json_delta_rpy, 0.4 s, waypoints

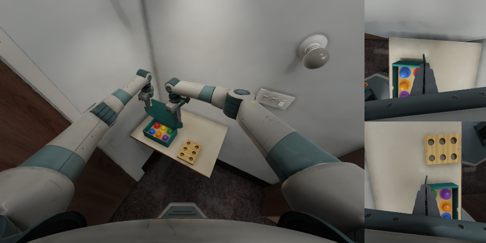R 671 24 192, -8 -10 -99, -76 65 0, 2. L 795 254 192, 3 12 -99, 96 -28 0, 2. Base. Head 0 50. Camera 136 1 826, 64 0 -77, 0 -100 0

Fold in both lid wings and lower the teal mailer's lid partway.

{"right": {"position": {"x": -7.1, "y": 9.8, "z": -0.2}, "rotation": {"roll": -0.1, "pitch": 0.0, "yaw": -20.1}, "grip": 0.00}, "left": {"position": {"x": -12.4, "y": -0.7, "z": -0.5}, "rotation": {"roll": 0.0, "pitch": 0.0, "yaw": 20.1}, "grip": 0.00}}
